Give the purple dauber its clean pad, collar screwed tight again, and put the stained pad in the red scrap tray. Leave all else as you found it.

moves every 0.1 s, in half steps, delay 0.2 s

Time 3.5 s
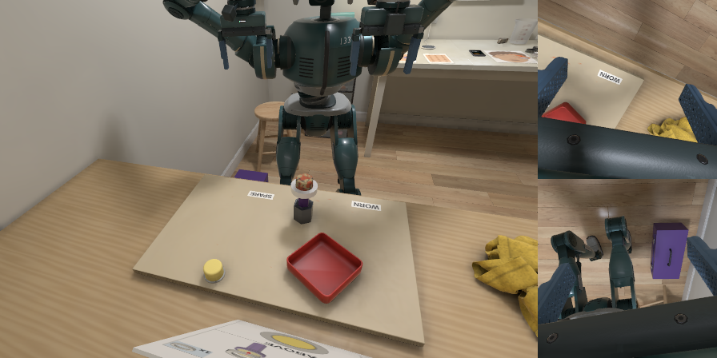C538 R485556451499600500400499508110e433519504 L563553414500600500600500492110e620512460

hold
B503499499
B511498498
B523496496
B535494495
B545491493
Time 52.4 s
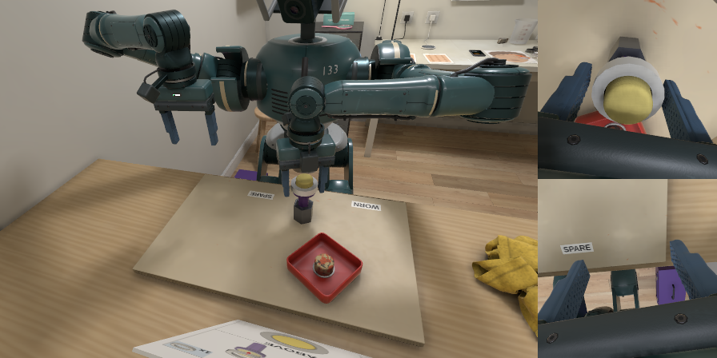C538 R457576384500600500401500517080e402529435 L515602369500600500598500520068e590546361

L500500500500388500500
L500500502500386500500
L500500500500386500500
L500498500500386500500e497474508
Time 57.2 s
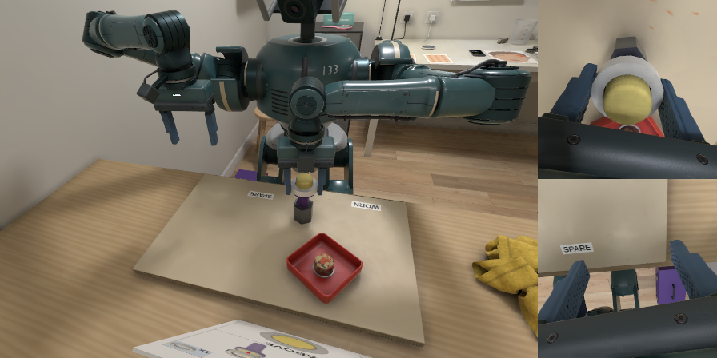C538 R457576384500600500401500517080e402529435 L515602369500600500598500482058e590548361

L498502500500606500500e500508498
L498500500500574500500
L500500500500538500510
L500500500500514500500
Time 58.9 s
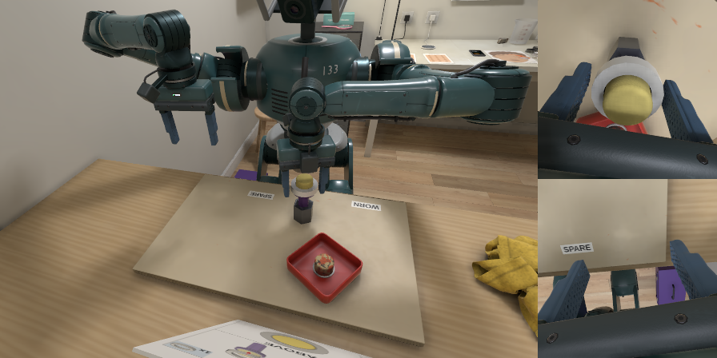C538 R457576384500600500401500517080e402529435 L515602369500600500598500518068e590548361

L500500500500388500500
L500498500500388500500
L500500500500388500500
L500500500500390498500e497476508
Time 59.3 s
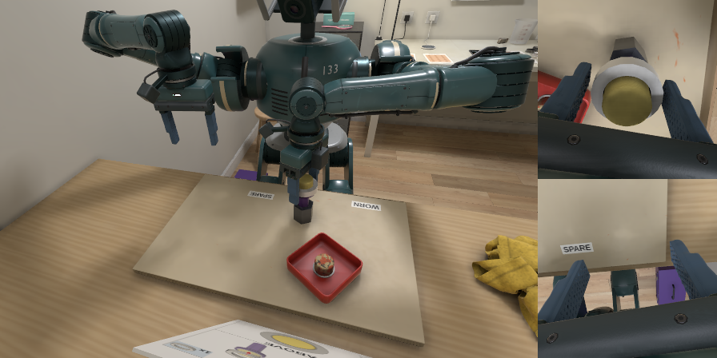C538 R457576384500600500401500517080e402529435 L515603369500600500553500585068e590543362

L500500500500390500500
L500500500500388500500
L500500500500388500500
L500498500500388500500e495472511
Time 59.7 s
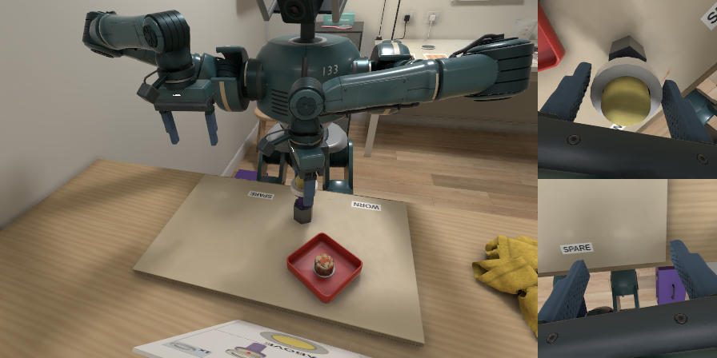C538 R457576384500600500401500517080e402529435 L515603369500600500475500597068e590539364

L500500500500390500500
L500500500500388500500
L500500500500388498500e491470515
L500500500500388498500
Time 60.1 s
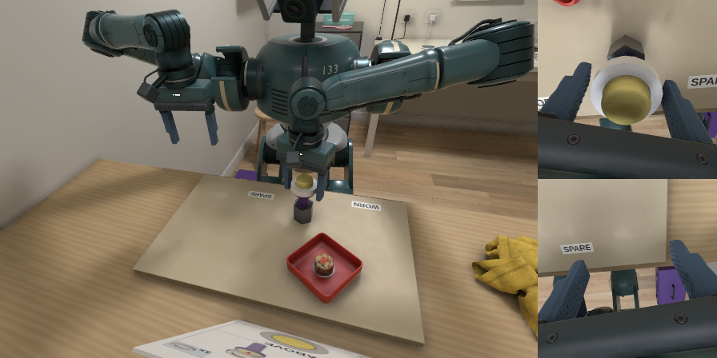C538 R457576384500600500401500517080e402529435 L515603369500600500412500548068e589533366

L500500500500390500500
L500500500500388500500
L500498500500396500500
L500498500500426500500
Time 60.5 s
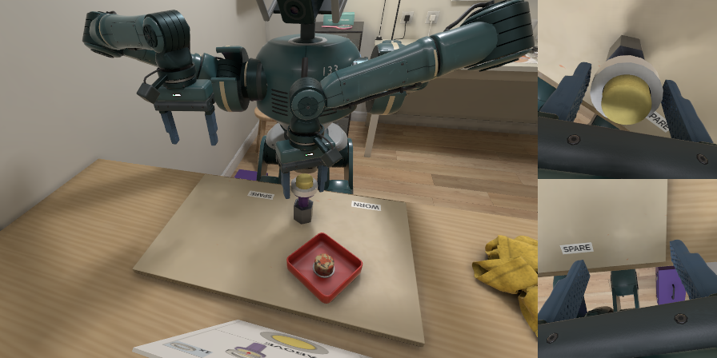C538 R457576384500600500401500517080e402529435 L515603369500600500405500468068e588527369

L502500500500462500500
L500500500500486500500
L500500500
hold
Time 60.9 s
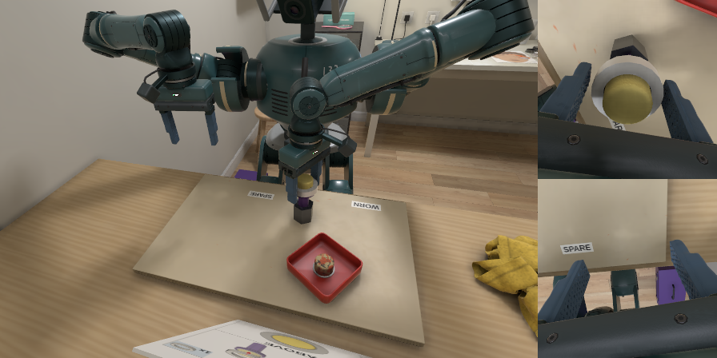C538 R457576384500600500401500517080e402529435 L515603369500600500429500429068e587523371

L500500500500500500460
L500500500500500500460
L500500500500500500460
L500500500500500500460
L500500500500508500490
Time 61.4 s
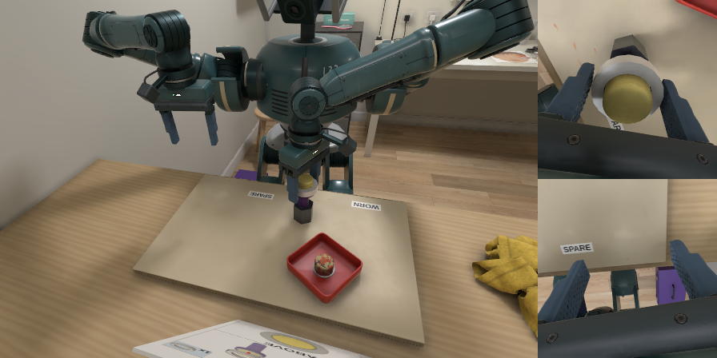C538 R457576384500600500401500517080e402529435 L515603369500600500430500429059e586523371

L500500500500546500490e501508494
L500500500500588500490
L500502500500608500500
L500502500500610500500
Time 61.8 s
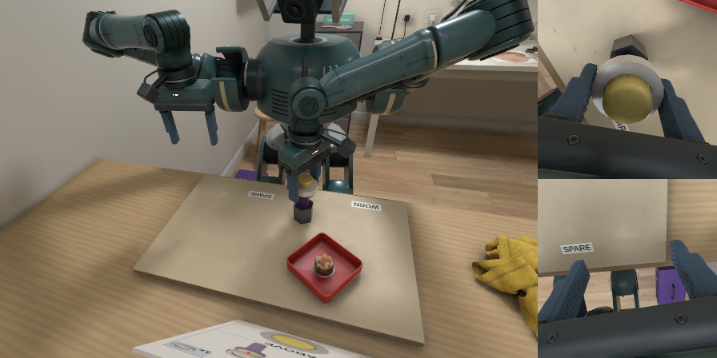C538 R457576384500600500401500517080e402529435 L515603369500600500421500439058e587524371

L500502500500610500500
L500502500500612500500
L498502500500612500500e505524489
L498502500500612502500
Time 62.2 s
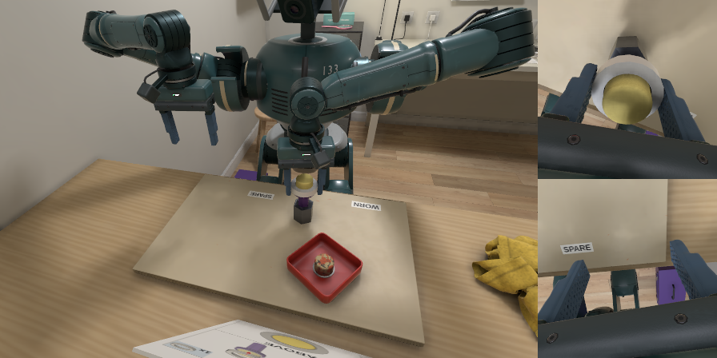C538 R457576384500600500401500517080e402529435 L515603369500600500401500514058e588530367

L498502500500612502500
L498502500500614500500
L498502500500612500500e501520492
L498502500502612502500
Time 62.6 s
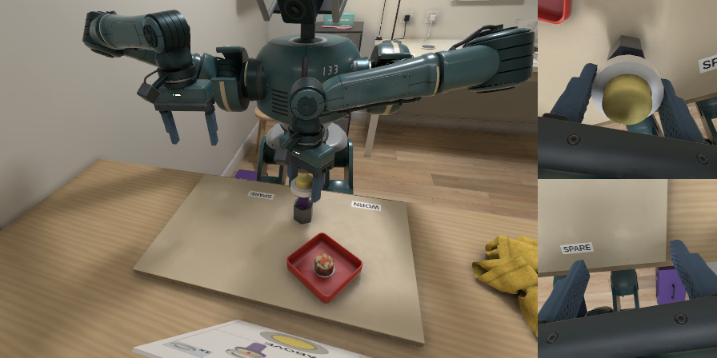C538 R457576384500600500401500517080e402529435 L516603369500600500443500582058e590536365

L498502500502612502500
L498502500502610502500
L498502502502612500500
L498502502500612500500e499518494
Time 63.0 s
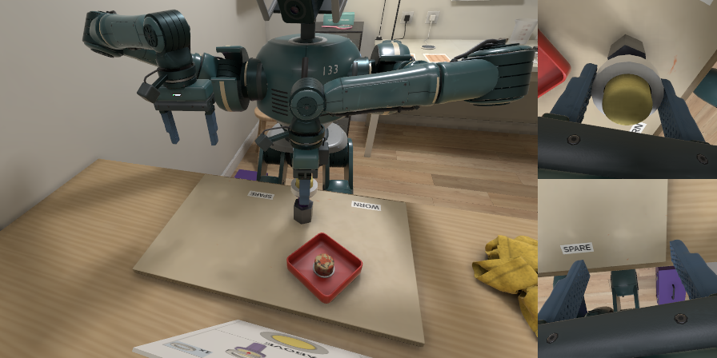C538 R457576384500600500401500517080e402529435 L516603369500600500521500598058e590541363

L498502502502612500500
L498502502502612500500
L498502502502612500500e500516496
L500502502502612500500
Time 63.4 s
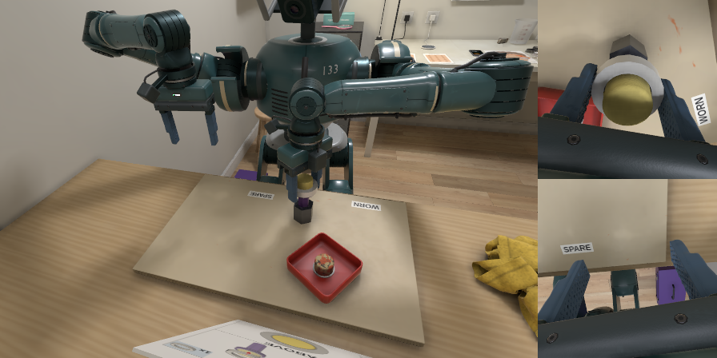C538 R457576384500600500401500517080e402529435 L516603369500600499586500551058e590545361

L500502502502612500500
L500502502502612500500
L500502502500612500500e496516496
L500502502500606500500
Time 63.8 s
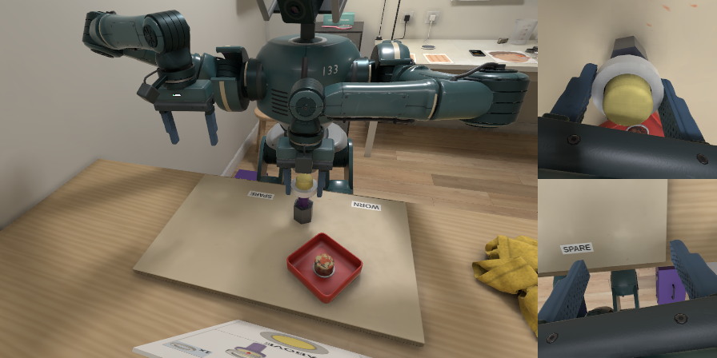C538 R457576384500600500401500517080e402529435 L515603369500600500596500472058e590549360

L500502502500574500500
L500502502500538500510
L500502502500516500500
hold
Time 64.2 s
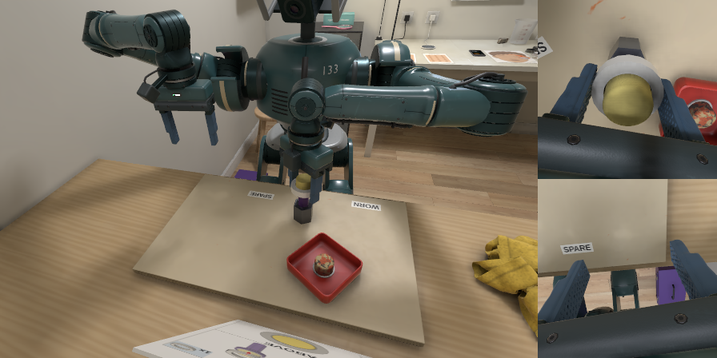C538 R457576384500600500401500517080e402529435 L515603369500600500555500416058e590552360

hold
L500498498500492500500
L500498498500454500500e500488502
L500500500500412500500
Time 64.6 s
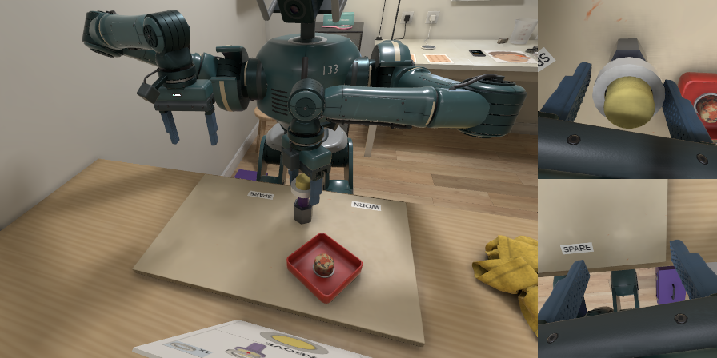C538 R457576384500600500401500517080e402529435 L515603369500600500548500413068e590553360

L500500500500392500500
L500500500500390500500
L500500500500388500500e498482504
L500500500500388500500
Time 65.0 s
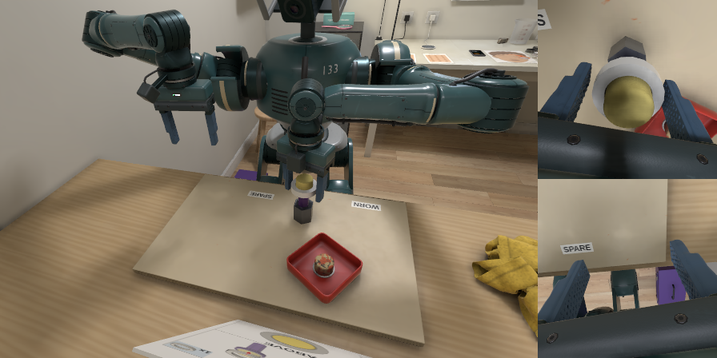C538 R457576384500600500401500517080e402529435 L515603369500600500586500449068e590551360

L500500500500390500500
L500500500500388500500e501478506
L500500500500388500500
L500498500500388500500
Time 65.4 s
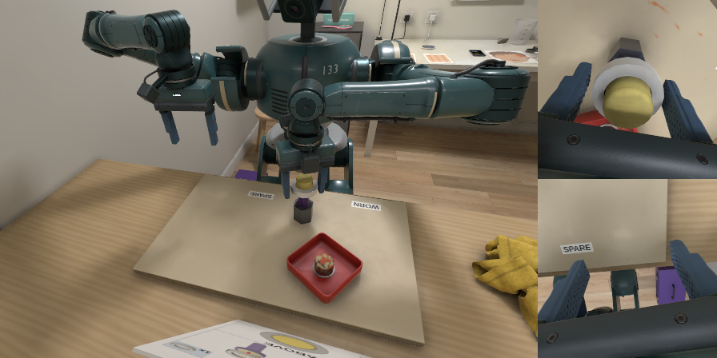C538 R457576384500600500401500517080e402529435 L515603369500600500596500527068e590547361

L500500500500390500500
L500500500500388500500
L500500500500390500500e497474508
L500500500500388500500
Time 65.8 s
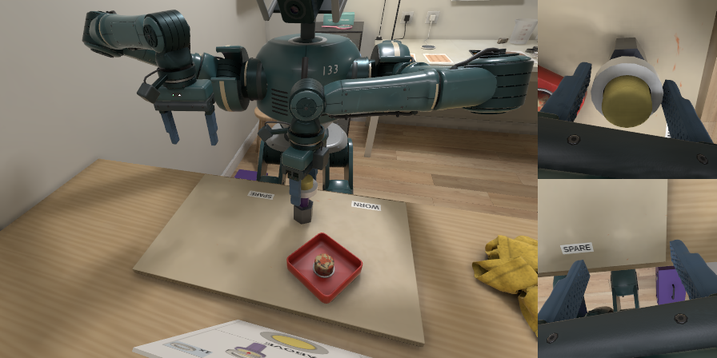C538 R457576384500600500401500517080e402529435 L515603369500600500546500589068e590543362

L500500500500390498500
L500500500500388500500
L500498500500388500500
L500500500500390500500e495470513
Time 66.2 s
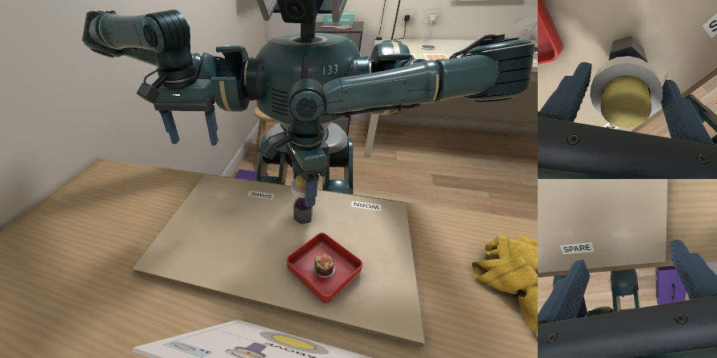C538 R457576384500600500401500517080e402529435 L515603369500600500467500594068e590538364

L500500500500388498500
L500500500500388498500
L500500500500388500500
L500500500500396500500
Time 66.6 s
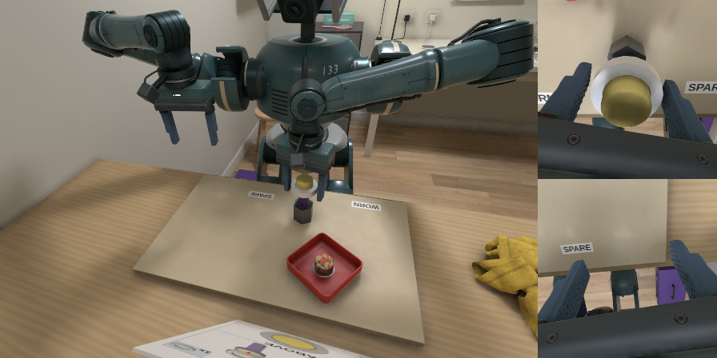C538 R457576384500600500401500517080e402529435 L515603369500600500409500541068e589532366

L500498500500436500500
L500500500500476500500
hold
hold
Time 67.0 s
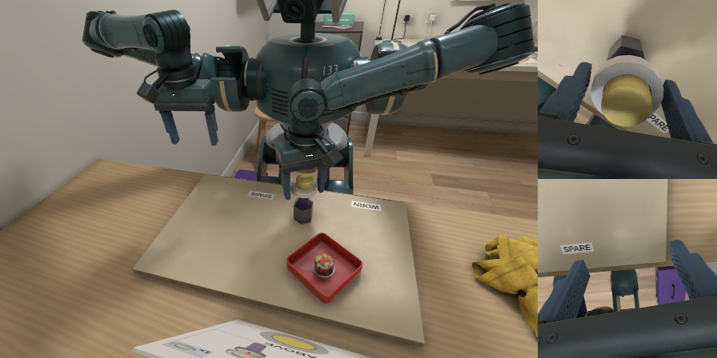C538 R457576384500600500401500517080e402529435 L515603369500600500404500473068e588528368

L500500500500500500460
L500500500500500500460
L500500500500500500460
L500500500500500500460
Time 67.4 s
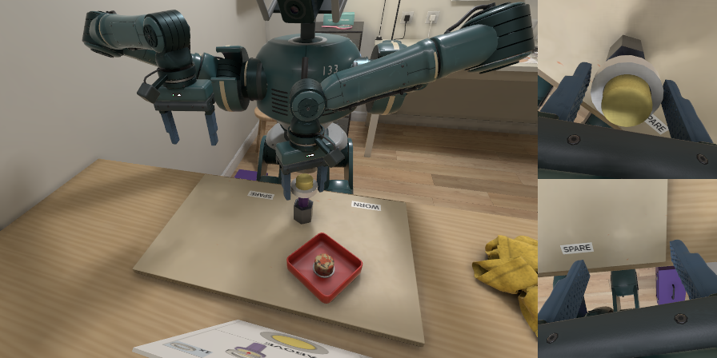C538 R457576384500600500401500517080e402529435 L515603369500600500404500472067e588528368

L500500500500508500490
L500500500500544500490
L500500500500584500490
L500500500500604500500e505522489
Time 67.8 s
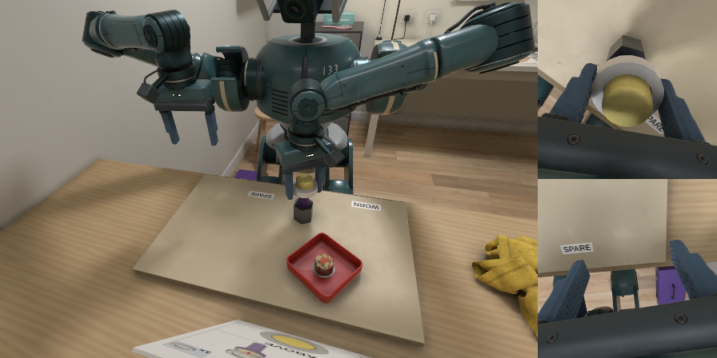C538 R457576384500600500401500517080e402529435 L515603369500600500404500474058e588528368

L500500500500608500500
L500500500500608500500
L498500500500608502500
L498500500500608502500
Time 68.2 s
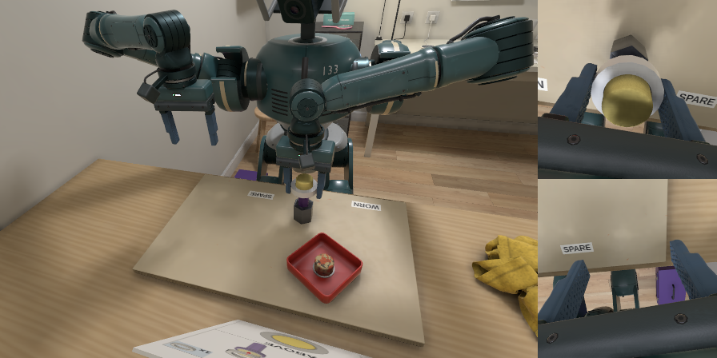C538 R457576384500600500401500517080e402529435 L515603369500600500409500541058e589533366

L498500500500610502500e503516494
L498500500500608502500
L498500500500608500500
L498500500500608500500
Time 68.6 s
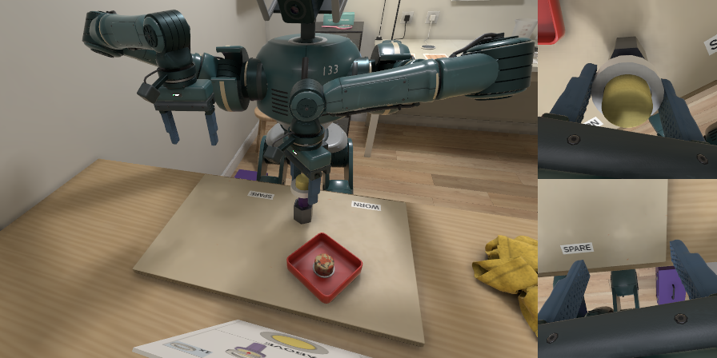C538 R457576384500600500401500517080e402529435 L516603369500600500466500594058e590538364

L498500500502608502500
L498500500502608502500
L498500502500610500500
L498500502500608500500e500514496
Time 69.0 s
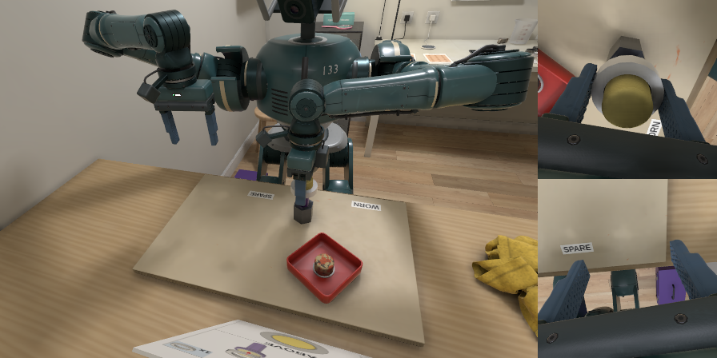C538 R457576384500600500401500517080e402529435 L516603369500600500542500591058e590543362

L498500502502608500500
L498500502502608500500
L500500502502604502500
L500500502500578502500
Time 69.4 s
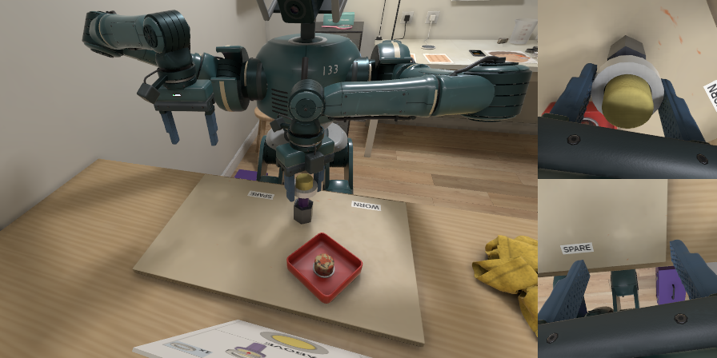C538 R457576384500600500401500517080e402529435 L515603369500600500594500533058e590547361

L500500502500550500500e502500500
L498500502500536500500
L500500502500534500500
L500500502500534500500
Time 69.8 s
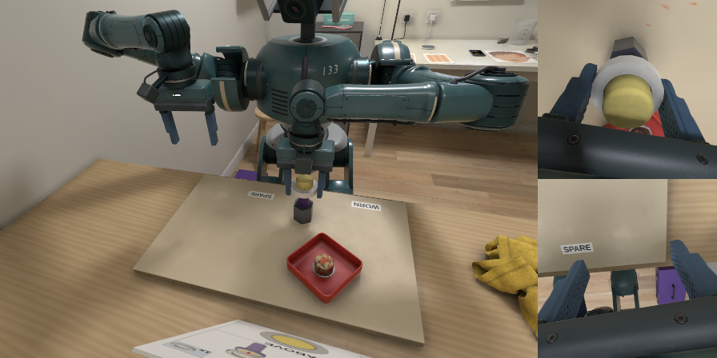C538 R457576384500600500401500517080e402529435 L515604369500600500597500476058e590550360

L500500502500534500500
L500500502500534500500
L500500502500532500500
L500500502500524500500
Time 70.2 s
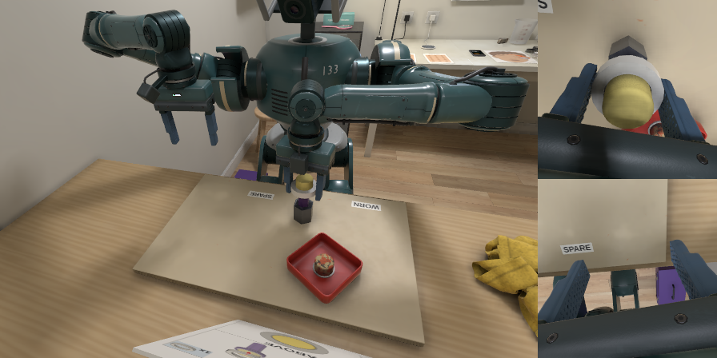C538 R457576384500600500401500517080e402529435 L515604369500600500588500453058e590550360

L500500502500518500500
L500500502500516500500
L500500500500496500500
hold
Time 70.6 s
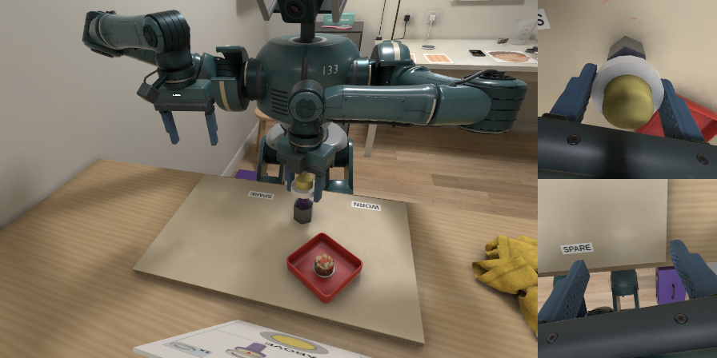C538 R457576384500600500401500517080e402529435 L515604369500600500579500439059e590551360

hold
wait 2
L500500498500500500514
L500494498500500502532
L500470500
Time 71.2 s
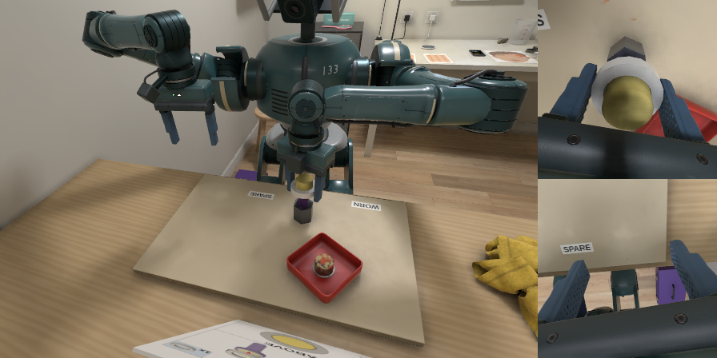C538 R457576384500600500401500517080e402529435 L516604369500600500580500440058e590551360

L500440500
L502416504
L507410507
L516412515
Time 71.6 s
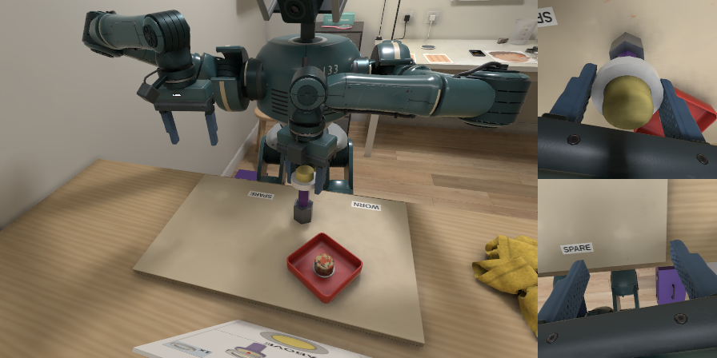C538 R457576384500600500401500517080e402529435 L516595369499600500580500440061e590549361

L520418520
L520432522e512460517
L516450517
L509472509
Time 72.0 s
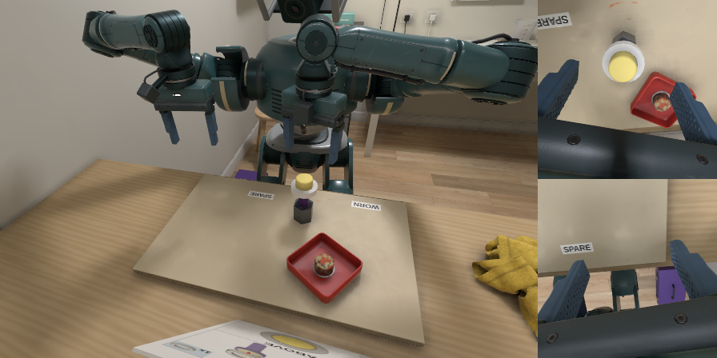C538 R457576384500600500401500517080e402529435 L519577372499600500580501440090e592540363

hold
hold
hold
hold
hold
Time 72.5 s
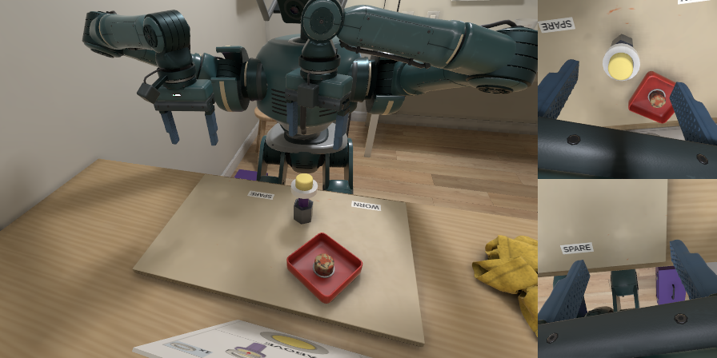C538 R457576384500600500401500517080e402529435 L521572374499600500580500440090e593536365

L500502498
hold
hold
hold
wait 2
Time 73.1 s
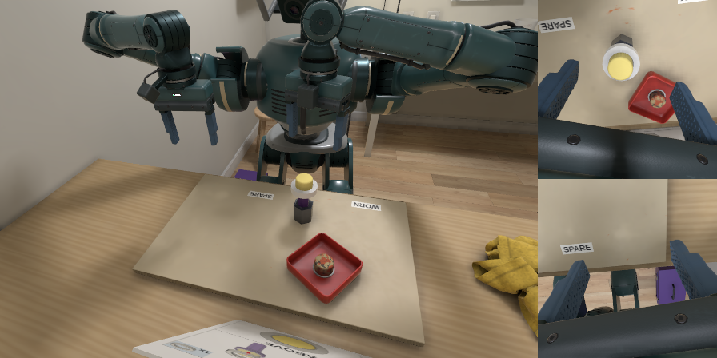C538 R457576384500600500401500517080e402529435 L521573374499600500580500440090e593536365

hold
hold
hold
hold
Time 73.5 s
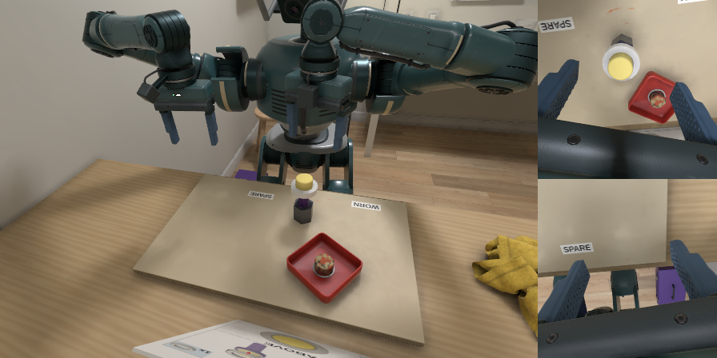C538 R457576384500600500401500517080e402529435 L521573374499600500580500440090e593536365

hold
hold
hold
hold
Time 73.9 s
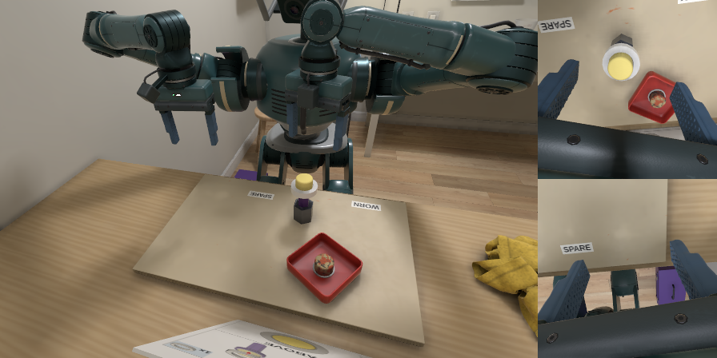C538 R457576384500600500401500517080e402529435 L521573374499600500580500440090e593536365

done
